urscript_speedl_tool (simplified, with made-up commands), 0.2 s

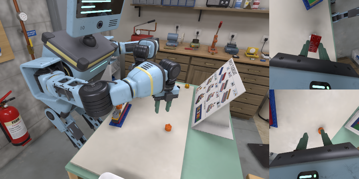R 143 457 576, -1 100 0, 96 1 27, 44. L 45 467 832, 0 100 1, -59 0 81, 31. Base. Camera 571, 1 52 85, 100 -3 0

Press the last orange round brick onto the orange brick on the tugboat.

right: speedl(in_tool([-0.098, 0.106, 0.072, 0.00, 0.03, -0.35]), a=5)
right: rq_move(154)
left: speedl(in_tool([0.177, -0.062, -0.041, 0.00, -0.03, -0.76]), a=5)
left: rq_move(253)
set_base([0.000, 0.000, 0.00])
